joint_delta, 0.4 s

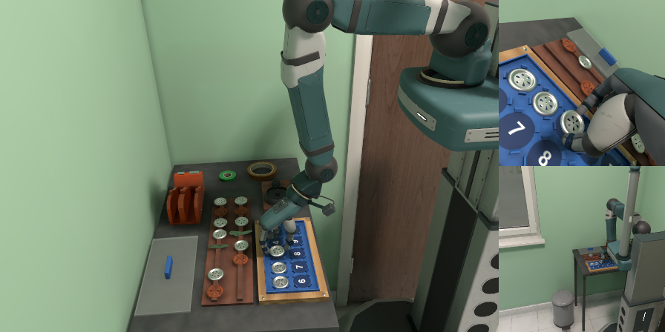R joints -12 71 121 -50 4, 463 100 856, 1 4 -100, 99 15 2, 20, tips 15 22 124, 15 70 126, 6 44 66. Torso joints 858. Base. Camera 510 860 1550, 1 -86 -51, -100 3 -6

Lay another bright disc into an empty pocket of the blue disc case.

R500506497497501485t500503500i500497500m500500500 B500500500
